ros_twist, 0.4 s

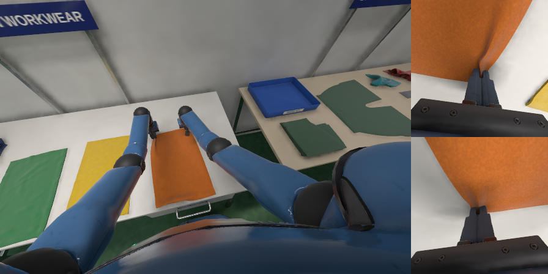R 724 -16 839, 34 4 -94, -12 99 0, 5. L 695 196 837, 9 1 -100, -11 99 0, 5. Base. Head -12 55. Camera 99 -15 1597, 56 -12 -82, -21 -98 0

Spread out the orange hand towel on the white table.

right_twist: {linear: {x: 0.006, y: 0.000, z: 0.015}, angular: {x: 0.00, y: 0.00, z: 0.00}}
right_gripper: {position: 0.007}
left_twist: {linear: {x: 0.005, y: -0.001, z: 0.016}, angular: {x: 0.00, y: 0.00, z: 0.00}}
left_gripper: {position: 0.000}
cmd_vel: {linear: {x: 0.000, y: 0.000}, angular: {z: 0.000}}
head: {pan: 0.00, tilt: 0.00}
